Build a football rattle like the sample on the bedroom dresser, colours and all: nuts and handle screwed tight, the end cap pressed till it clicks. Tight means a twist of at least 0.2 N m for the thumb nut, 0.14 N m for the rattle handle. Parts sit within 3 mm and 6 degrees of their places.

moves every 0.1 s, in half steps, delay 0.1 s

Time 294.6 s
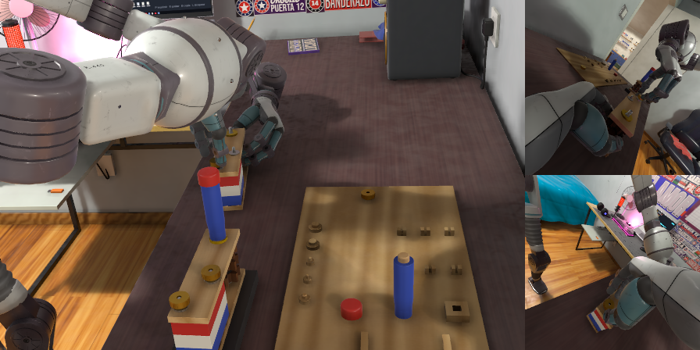C527 R465632525501600500452500588034t521531654i534585655m509585654e432561403 L470653566432538437432498573039t522473654i529415654m506413654e393588646

R502500502498418502500
R500502502498418502500e539494585
R500500502498418500500 Lt500489498i500506499
R500498500498418500500
R498500500496416501500e538468583
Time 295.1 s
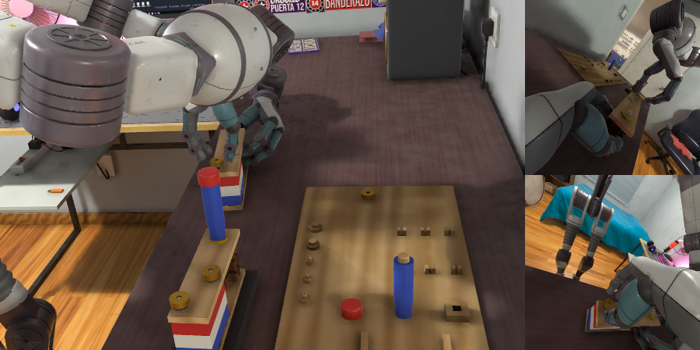C527 R465632525501600501407500536034t521531654i534585655m509585654e441560421 L470653566432538437432498573039t522473653i529415654m506413654e393588646

R498500500496416501500
R500500502496418499500e529464576
R498504500498422500500
R500508500498434500500
R498518500498450500500
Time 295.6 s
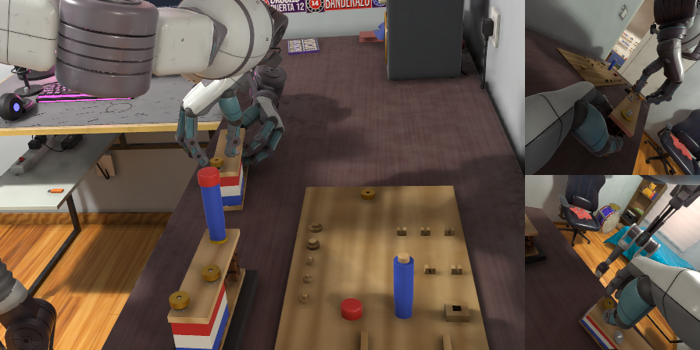C527 R465632525500600501405500469034t521531654i534585655m509585654e447554438 L470653566432538437432498573039t522472653i529415654m506413654e393588646

R500516500496472499500
hold
R500502500498498500500
R500500500
hold
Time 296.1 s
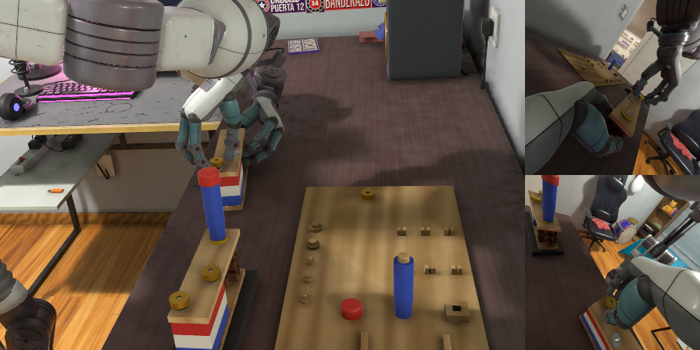C527 R465635525500600500412499453034t521531654i534585655m509585654e448554444 L470653566432538437432498573039t522472653i529415654m506413654e393588646

hold
Rt500506500i500496500m500496500
R502500498t500508500i500494500m500495500
R502500498500502500500i500494500m500495500
Rt500507500i500494500m500495500
Rt501501499i500494500m500495500
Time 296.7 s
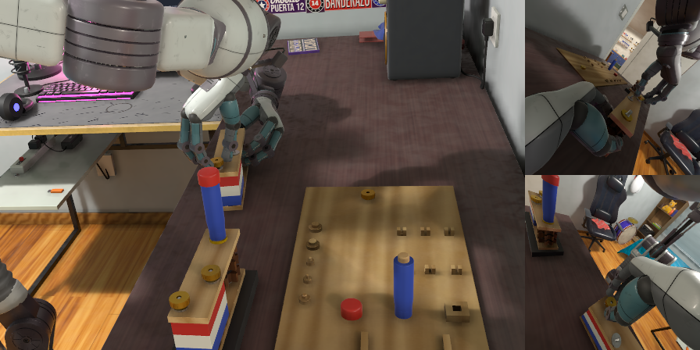C527 R465635525500600500411499454023t521537654i534579655m509580655e448554444 L470653566432538437432498573039t522472653i529415654m506413654e393588646

R500502500500502500500i500494500m500495500e502494500
Ri500499500m500495500
R500500500500502500500t501508499i500498499m500499499
R502500500500508500500t501513497i499496498m499498498
R502500500500520500500t501517497i499494498m499497498
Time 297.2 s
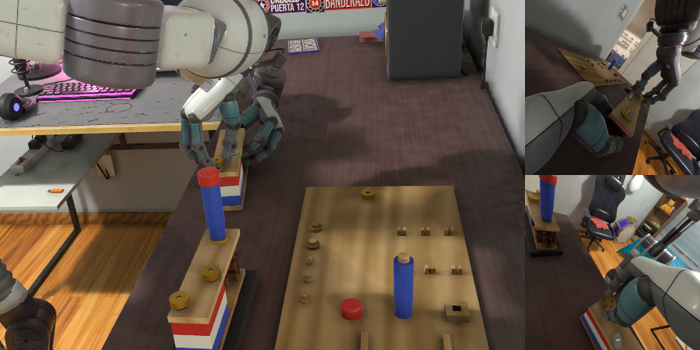C527 R465635525500600500411499455019t521537653i534576655m509576655e448553444 L470653566432538437432498573039t522472653i529415654m506413654e393588646

R500500500500546500500t501515496m499495498
R500500498500570500500t502513497i499493498e485518448
R500500498502586500500m500494498
R500500498502588500500e475518423
R500500500502588500500
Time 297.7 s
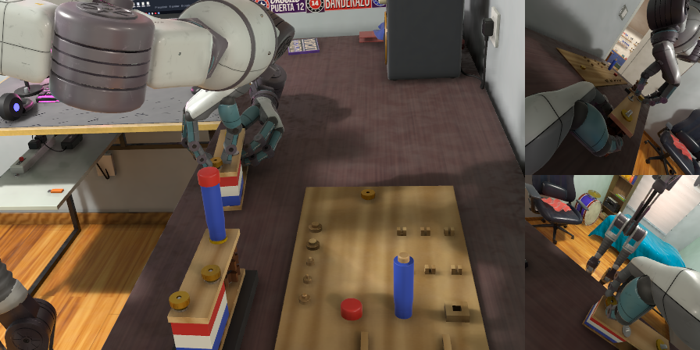C527 R465635525500600499400500504016t519540653i534576655m509576654e446557435 L470653566432538437432498573039t522472653i529415654m506413655e393588646

R500500500502588502500e467514414
R500500500502590502500
R500500500502588500500
R498500500502588500500e459504412
R498500500504588499500
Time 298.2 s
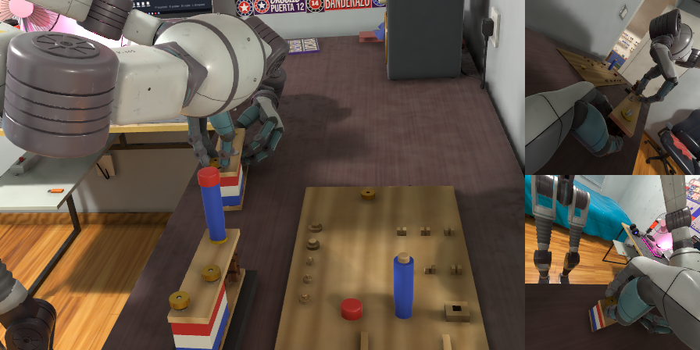C527 R465635524500600499431501572015t520540653i535576655m509575654e438560415 L470653566432538437432498573039t522473653i529415654m506413655e393588646

R498500500504588499500
R498500500504586499500t504512496m500496498e464486431
R498500502502582500500
R498500502502576500500e466506455
R498500502502572500500e451558464
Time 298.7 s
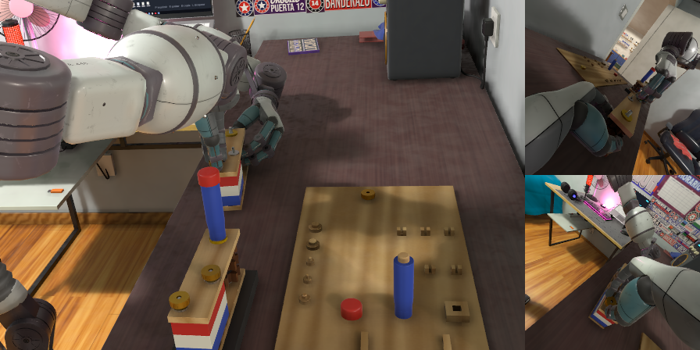C527 R465635524499600500497500600016t521539653i534575655m509575654e430557397 L470653566432538437432498573039t522473653i529415654m506413655e393588646

R498500502502572500500e447578475
R498500500502576498500
R500498502500580498500
R500500502500582498500
R501500504498584498500
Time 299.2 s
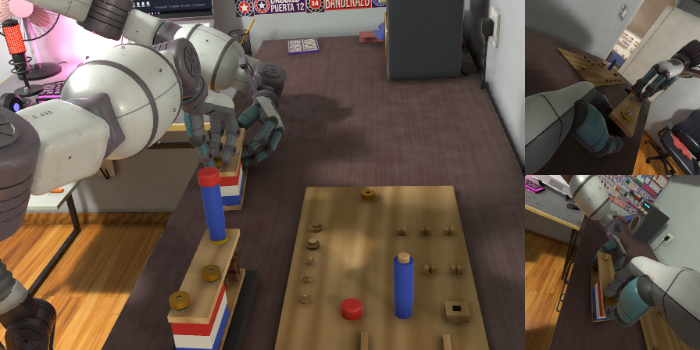C527 R465635524499600501559500581016t520539653i534575655m509575654e420571392 L470653566432538437432498573039t521473653i529415654m506413654e393588646

R498500502498588498500
R500498502498590498500e496572560
R500498502498590498500
R501498504496588499500e512558585
R498500502496580499500e521540586
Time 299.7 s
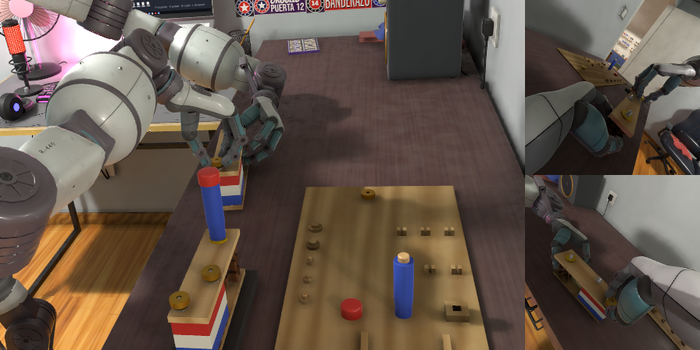C527 R465635524500600503598500519015t520539653i534574655m509575654e416589402 L470653566432538437432498573039t521473653i529415654m506413654e393588646

R500498502496552499500
hold
R500500500
hold
hold
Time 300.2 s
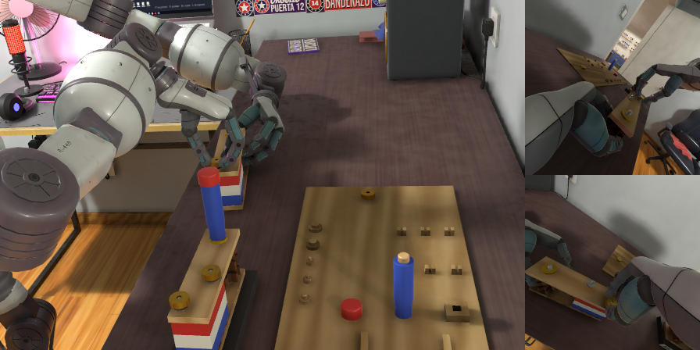C527 R465635524501600502599499489015t520540653i534574655m509576654e418594413 L470653566432538437432498573039t522473653i529415654m506413654e393588646

Rt504512498i498494498
Rt502506499i499497499m500498499
Rt500499500i501500500m500499500
R500500500498498500500i500501500m500501500
Ri500501500
R500500500498490500500t500500499i500501500m500501500
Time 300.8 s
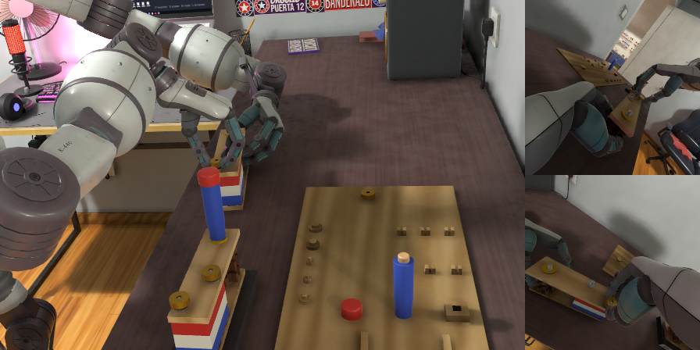C527 R465635525501600502599499489018t520538653i535575655m509576654e418594413 L470653566432538437432498573039t522473653i529415654m506413654e393588646

R500498500498482500500t500499500i500502500m500502500
R500490500498472500500t500495500i500506500m500506500
R500482500500462500500t501492500i499508500m500509500e504464463
R500484498500446502500t501494500e500452443
R499492496500430502500t501497500m500502500e496444432
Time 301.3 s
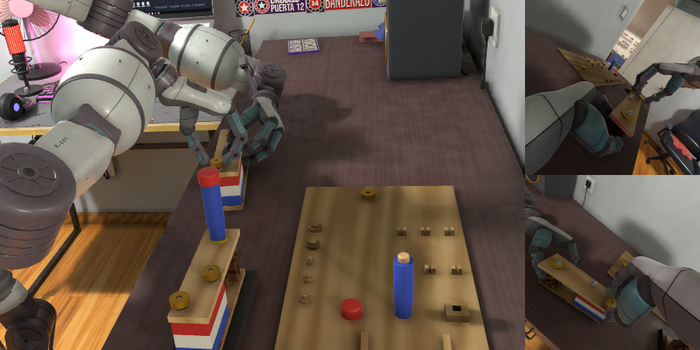C527 R465633525501600500600499507028t520534653i534581655m509583654e419590409 L470653566432538437432498573039t522473653i529415654m506413654e393588646

R499500496502420502500e494442430
R501500496502418502500
R502500498502418502500
R502498498502418502500
R502500498502420502500e518430475
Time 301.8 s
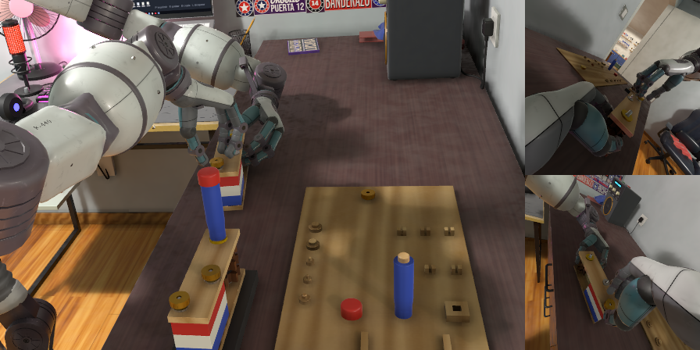C527 R465632525501600499574500567034t521531653i534584655m509585654e419576395 L470653566432538437432498573039t522473653i529415654m506413654e393588646

R504500497502422502500
R504500499502426502500
R502502500503428504500e533448515
R502500500503428504500
R504498499500426502500
